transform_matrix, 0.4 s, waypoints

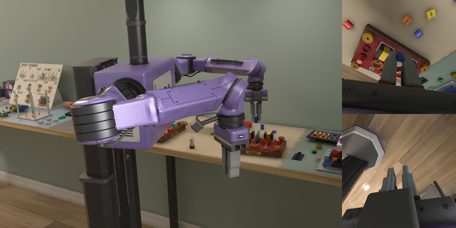R 391 -290 184, 0 0 -100, 59 -81 0, 16. L 411 414 113, 4 -14 -99, 97 26 1, 14. Base. Camera 504 -1187 600, -27 92 -28, 96 27 -5
right matrix: 0.808 0.590 0.000 0.391 0.590 -0.808 0.001 -0.290 0.000 0.000 -1.000 0.184; gripper: 0.016
left matrix: -0.256 0.966 0.042 0.411 0.956 0.259 -0.137 0.414 -0.143 0.005 -0.990 0.113; gripper: 0.014
base: 0.000 0.000 0.000

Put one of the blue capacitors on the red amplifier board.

right matrix: 0.808 0.590 0.001 0.391 0.590 -0.808 0.001 -0.291 0.001 0.000 -1.000 0.184
left matrix: 0.508 0.858 -0.078 0.350 0.849 -0.514 -0.123 0.361 -0.146 -0.004 -0.989 0.101; gripper: 0.000
